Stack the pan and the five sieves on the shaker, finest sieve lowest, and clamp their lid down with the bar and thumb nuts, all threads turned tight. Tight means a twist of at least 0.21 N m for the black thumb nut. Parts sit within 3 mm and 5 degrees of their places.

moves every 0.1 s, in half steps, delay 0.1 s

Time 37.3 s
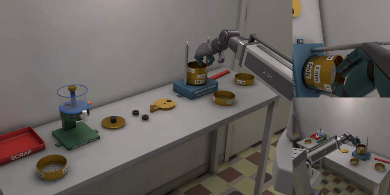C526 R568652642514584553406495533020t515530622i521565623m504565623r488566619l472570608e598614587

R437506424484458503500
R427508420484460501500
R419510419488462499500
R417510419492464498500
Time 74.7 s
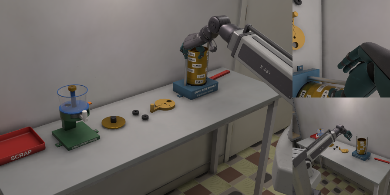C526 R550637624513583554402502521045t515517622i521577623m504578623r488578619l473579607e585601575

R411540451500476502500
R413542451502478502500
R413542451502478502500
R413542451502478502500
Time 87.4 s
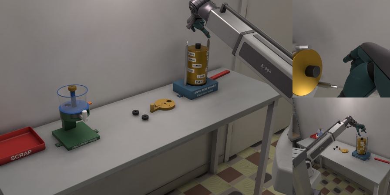C526 R566619662551580532448499585057t515495622i515599620m506536587r491532579l482533571e569586603

R576506561496488506500t500511500i500491502
R574524564494488506500t500511500i500493501
R564544562494488504500t500510500i500492501
R554560561496490504500t500507500i500491501
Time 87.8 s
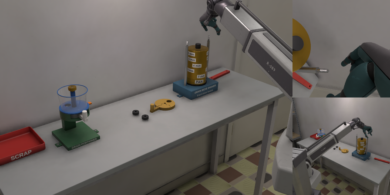C526 R582622675544583534440499580038t515509622i515588622m506536587r491532579l482532571e586586614

R546570557496492504500t500506500i500490501
R537576556496494504500t500504500i500494500
R531580552496494504500t500505500i500499500
R527584550498494502500t500505500i500502500
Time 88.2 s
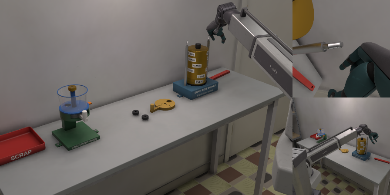C526 R592638687539586533436500576026t515516622i515578623m506536587r491532579l482532571e598597627

R523586549500494502500t500500499
R521588545498494500500t500500499
R519588543498496500500t500501500i500505500
R519590543500496500500t500502500i500501500r500499498l501500499
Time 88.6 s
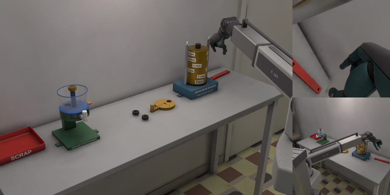C526 R597657698537587534432500574025t515518621i515580623m506536587r491532579l482532571e605612637

R516592539500496500500t501512498i501489500m500499497r500499496l501499497
R514592535500496500500t500501500i499500500m500500501r500500499l501500500
R510582527500496500500i500501500m500500501l500500501
R505564516i499502499
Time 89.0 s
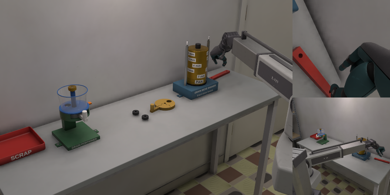C526 R601677706536587534430501572018t515524621i515577623m506536586r491531577l482532569e609630646

R500542506i500501500
Ri499500500
R498502500t500499500i500497500
Rt501510498i501490499m500500498r500499498l501500500
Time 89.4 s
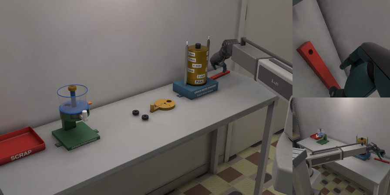C526 R602685708536587535430500571022t515521622i515579623m506536587r491532578l482532570e610638648

Rt500499500i500505500m500501500r500499500l501501501
Ri500505500
Ri499502500m500500501
Rt501507499i501487499m500499499r500500499l501500500
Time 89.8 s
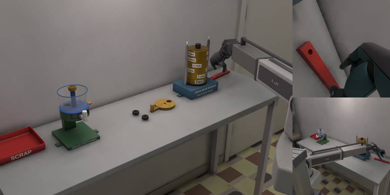C526 R602685708536587535430500571022t515521622i515579623m506537587r491531579l482532570e610638648

Rt502520495i502475496m500498496r500499496l501499497
Rt500498501i500501500m500500501r500500499l500500501
R498498500t499491502i499509501m500501501
Rm500501502l500501502
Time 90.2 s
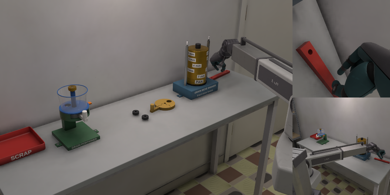C526 R602685708536587535430500571008t516528621i516567622m506536586r491531577l482532569e610638648

R498502498t500499500i500501500
R498516496t500506499i500495500r500500499
R498532496500502500500t500503500i500497500
R498534498
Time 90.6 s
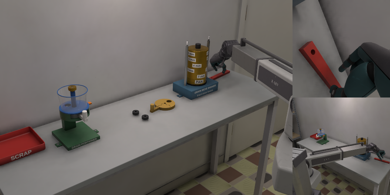C526 R602687707536587535430500571014t515525622i515571623m506536587r491531578l482532570e610639648

R498528500
R498516500
hold
hold
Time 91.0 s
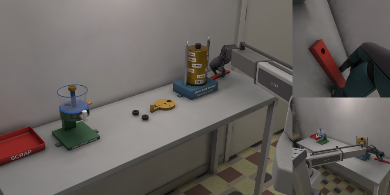C526 R602692707536587534431500572014t514524622i515571623m506536587r491531578l482532570e609644648

hold
Rt501503500i500493499
Rt501504500i500492499
Ri500494499
R498502500t501505500i500503500
Rt501505500
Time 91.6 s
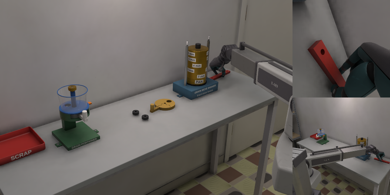C526 R602692707536587534431500572009t514526622i515564622m506536587r491531578l482532570e609644648

Rt502506500i500505501
Rt502506498i500498500
Rt503514495i502487498m500499496r500499496l501499498
Rt504521491i503478494m500498496l501499496
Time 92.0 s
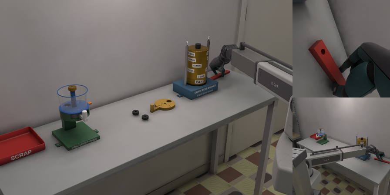C526 R602692707536587534431500572008t513530622i515569623m506536587r491531578l482532570e609644648

Rt503518493i502481495m500498496r500499496l502499496
Rt502514495i502484496m500498496r500499496l502500496
Rt502507498i501493499m500498496r500499496l502500496
Rm500499496r500499496l501499496
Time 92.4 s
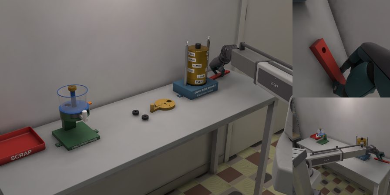C526 R601692707536587534431500572003t514532621i515566623m506534581r492530573l483531565e609644648

Rm500499496r500499496l501499496
Ri502491498m500499496r500499496l500499496
Rl501500503
Ri501491498l501500504
